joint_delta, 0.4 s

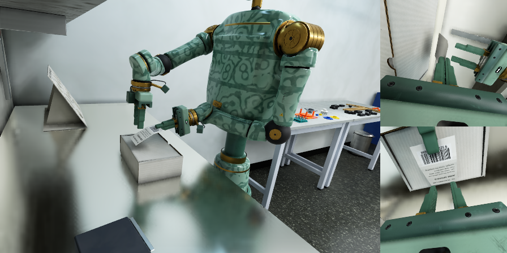R joints 62 4 -68 72 94 -118 99, 480 0 1079, 4 0 -100, -1 100 0, 30. L joints 2 5 -58 101 -48 -72 5, 401 -2 1056, 98 -1 -22, 22 0 98, 0. Torso joints 529. Base. Camera 721 748 1353, -49 -81 -33, -87 49 10

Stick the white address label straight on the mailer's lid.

R471499489491452539481500 L494502495447461519559501 B500500500
